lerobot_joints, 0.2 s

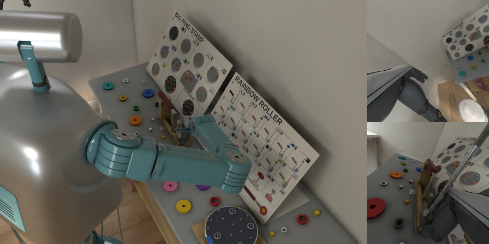R joints 66 49 -89 99 69 -32 24, 473 -133 819, -18 26 -95, 83 56 0, 11, tips 18 29 106, 17 65 108, 6 44 66. L joints 75 111 -32 118 106 -82 16, 329 462 1211, 0 0 -100, -100 0 0, 96, tips 15 12 123, 21 -106 124, 4 -106 125. Torso joints 309. Base. Camera -367 -725 1975, 57 39 -72, 58 -82 1
{"right_j1.pos": 66.2, "right_j2.pos": 49.0, "right_j3.pos": -88.5, "right_j4.pos": 99.3, "right_j5.pos": 68.9, "right_j6.pos": -31.8, "right_j7.pos": 24.0, "right_grip.pos": 11, "right_thumb_x.pos": 17.6, "right_thumb_y.pos": 28.8, "right_thumb_z.pos": 106.2, "right_index_x.pos": 17.4, "right_index_y.pos": 65.1, "right_index_z.pos": 107.9, "right_middle_x.pos": 6.3, "right_middle_y.pos": 44.2, "right_middle_z.pos": 66.4, "left_j1.pos": 75.2, "left_j2.pos": 110.7, "left_j3.pos": -32.2, "left_j4.pos": 118.2, "left_j5.pos": 105.9, "left_j6.pos": -82.3, "left_j7.pos": 16.1, "left_grip.pos": 100, "left_thumb_x.pos": 15.1, "left_thumb_y.pos": 12.0, "left_thumb_z.pos": 123.1, "left_index_x.pos": 21.2, "left_index_y.pos": -105.6, "left_index_z.pos": 124.2, "left_middle_x.pos": 4.1, "left_middle_y.pos": -106.2, "left_middle_z.pos": 125.3, "t1.pos": 309.2, "forward.pos": 0.0, "left.pos": 0.0, "turn_left.pos": 0.0}

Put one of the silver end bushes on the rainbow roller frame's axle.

{"right_j1.pos": 66.1, "right_j2.pos": 49.0, "right_j3.pos": -88.5, "right_j4.pos": 99.3, "right_j5.pos": 68.7, "right_j6.pos": -31.7, "right_j7.pos": 24.0, "right_grip.pos": 14, "right_thumb_x.pos": 17.6, "right_thumb_y.pos": 26.2, "right_thumb_z.pos": 106.7, "right_index_x.pos": 17.6, "right_index_y.pos": 66.4, "right_index_z.pos": 107.8, "right_middle_x.pos": 6.3, "right_middle_y.pos": 43.6, "right_middle_z.pos": 67.0, "left_j1.pos": 75.2, "left_j2.pos": 110.6, "left_j3.pos": -32.2, "left_j4.pos": 118.2, "left_j5.pos": 105.9, "left_j6.pos": -82.3, "left_j7.pos": 16.2, "left_grip.pos": 100, "left_thumb_x.pos": 15.1, "left_thumb_y.pos": 12.0, "left_thumb_z.pos": 123.1, "left_index_x.pos": 21.2, "left_index_y.pos": -105.6, "left_index_z.pos": 124.2, "left_middle_x.pos": 4.1, "left_middle_y.pos": -106.2, "left_middle_z.pos": 125.3, "t1.pos": 309.2, "forward.pos": -0.1, "left.pos": 0.0, "turn_left.pos": 0.0}
